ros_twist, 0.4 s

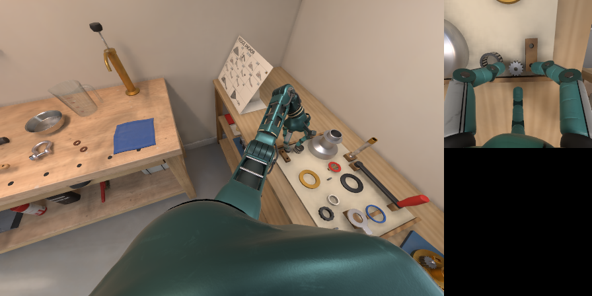R 378 -467 79, -24 -3 -97, 53 83 -15, 49, tips 0 -32 153, 28 16 152, -28 16 153. Base. Camera 97 -24 640, 53 -19 -83, -33 -94 0

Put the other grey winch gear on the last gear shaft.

twist: {linear: {x: -0.012, y: -0.014, z: -0.021}, angular: {x: 0.09, y: 0.15, z: 0.10}}
gripper: {position: 0.049}
thumb: {thumb_x: 0.000, thumb_y: 0.000, thumb_z: 0.000}
index: {index_x: 0.000, index_y: 0.000, index_z: 0.000}
middle: {middle_x: 0.000, middle_y: 0.000, middle_z: 0.000}
cmd_vel: {linear: {x: 0.000, y: 0.000}, angular: {z: 0.000}}
